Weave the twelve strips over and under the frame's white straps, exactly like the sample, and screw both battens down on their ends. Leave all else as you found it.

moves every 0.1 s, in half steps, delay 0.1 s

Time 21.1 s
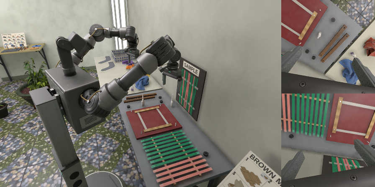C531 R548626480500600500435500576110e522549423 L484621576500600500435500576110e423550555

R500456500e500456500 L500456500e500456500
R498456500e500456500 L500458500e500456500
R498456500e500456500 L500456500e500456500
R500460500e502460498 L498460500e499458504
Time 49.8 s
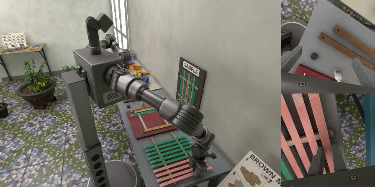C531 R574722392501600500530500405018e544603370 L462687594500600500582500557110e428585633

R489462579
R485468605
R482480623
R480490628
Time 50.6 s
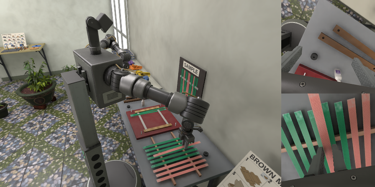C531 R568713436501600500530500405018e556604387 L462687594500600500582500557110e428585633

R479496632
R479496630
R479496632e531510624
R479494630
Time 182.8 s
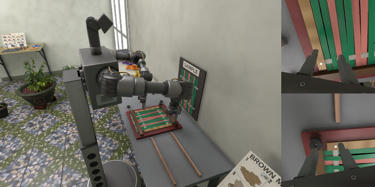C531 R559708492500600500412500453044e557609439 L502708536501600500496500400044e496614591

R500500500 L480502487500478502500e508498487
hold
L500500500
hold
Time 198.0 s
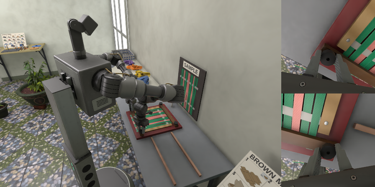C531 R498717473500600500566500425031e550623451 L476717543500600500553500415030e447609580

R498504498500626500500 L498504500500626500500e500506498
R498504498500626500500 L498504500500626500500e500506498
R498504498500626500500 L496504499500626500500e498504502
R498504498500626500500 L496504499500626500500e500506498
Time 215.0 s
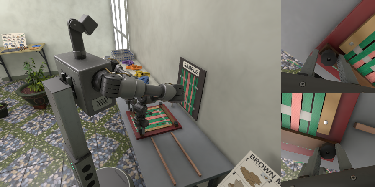C531 R498718472500600500573500432031e550623452 L475718543500600500574500433042e438624583

hold
hold
hold
hold
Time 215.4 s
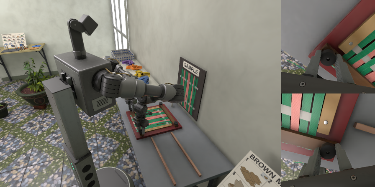C531 R498718472500600500573500432031e550623452 L476718543500600500574500433031e438624583

hold
R500500500500524500500 L500498502502526500500
R500500500500570500500 L500500502502572500500
R500500498500606500500 L500500502500610500500
R500500498500618500500 L500500502500624500500
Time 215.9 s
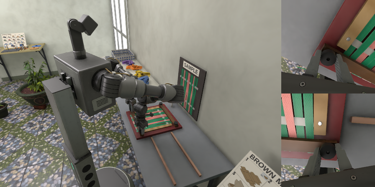C531 R498718472500600500548500412031e550624451 L476718543500600500549500413031e439623583

R500500498500618500500e498504498 L500500502500624500500
R500500498500620500500 L500500502500624498500
R500500498500620500500 L500500502500626498500e521464493
R501500496500620500500 L498500500500626500500
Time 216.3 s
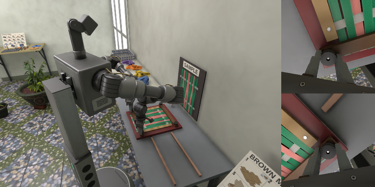C531 R498718473500600500466500406031e550625450 L476718543500600500464500407031e442617582

R501500496500620500500 L498500500500626500500
R501500496500620500500e501504492 L498500500500626500500
R501500496500620500500 L498500500500624500500e507486497
R499500496500622500500 L498500500500624500500
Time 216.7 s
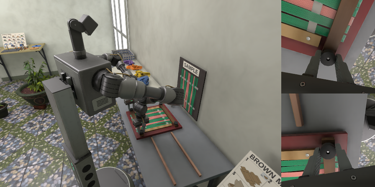C531 R498718473500600500407500463031e549626449 L476718543500600500405500469031e446610580

R499500496500598500500 L498500500500602500500
R498500500500554500500 L498500500500558500500
R498500500500520500500
hold
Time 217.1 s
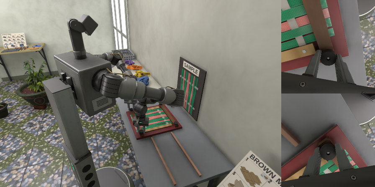C531 R498718472500600500401500514030e549628448 L476718543500600500402500521031e447608580

hold
R498500500500506500513 L498500498500508500513
hold
hold
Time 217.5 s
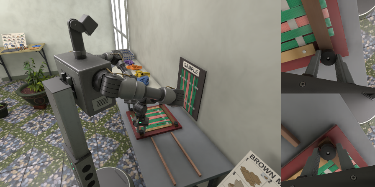C531 R498718472500600500401500515042e549628448 L476718543500600500403500522036e448608579

hold
L500498500
hold
hold
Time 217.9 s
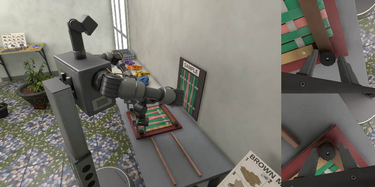C531 R498718472500600500401500517043e549628448 L476718543500600500403500525044e448608579

hold
L500484500
R500498500 L496468501
R500488500 L478454511
R500476498 L454450524
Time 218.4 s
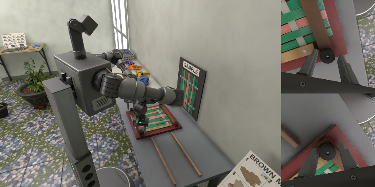C531 R498718472500600500401500517043e549628448 L475715543500600500403500525044e447605580

R501462496e512458518 L428448538
R501452492e513442524 L406452549
R505460482e515452506 L398454552e413470572
R507476469e517474482 L402458549e405484567
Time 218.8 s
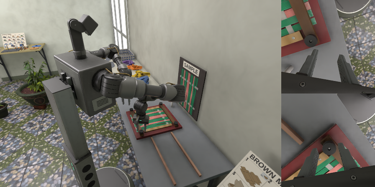C531 R498711471500600500401500517043e551620451 L462705550500600500403500525044e438596591

R509492465 L426470536e422490549
R510500471 L452480523
R507504483 L478490511
R505502493
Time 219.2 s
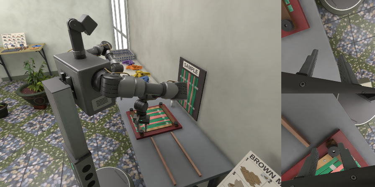C531 R499708466500600500401500517043e553617447 L446698558501600500403501525044e422593602

hold
hold
hold
hold
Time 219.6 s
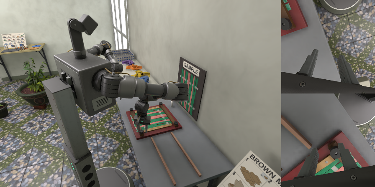C531 R500708465500600500401500517043e554617446 L445698559500600500403500525044e421593602

R513492492
R529482482
R553466467
R571452454
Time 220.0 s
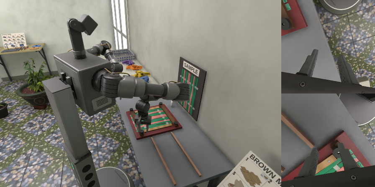C531 R503707463500600500401500517043e555615442 L445698559500600500403500525044e421593602

R584444447
R582446447
R565458459
R540474473
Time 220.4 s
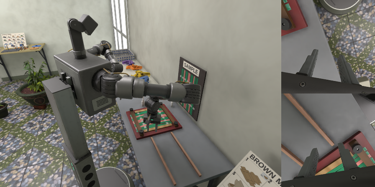C531 R519696453500600500401500517043e559602416 L446698558500600500403500525044e421593602

R520488489
hold
hold
hold
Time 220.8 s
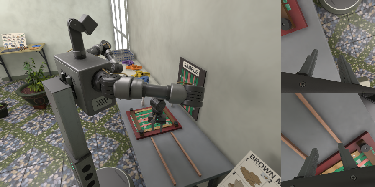C531 R524693449500600500401500517043e559599406 L445698559500600500403500525044e421593602

hold
hold
hold
hold
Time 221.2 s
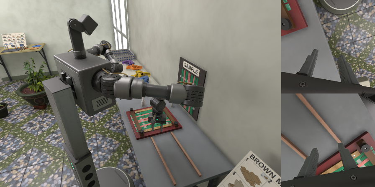C531 R524693449500600500401500517043e559599407 L445698558500600500403500525044e421593602

hold
hold
hold
hold
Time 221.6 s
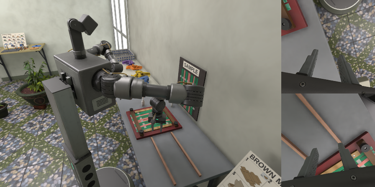C531 R524693450500600500401500517043e559599407 L445698559500600500403500525044e421593602

hold
hold
hold
hold
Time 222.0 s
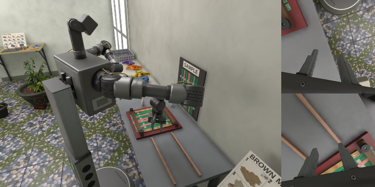C531 R524693449500600500401500517043e559599407 L445698558500600500403500525044e421593602

done
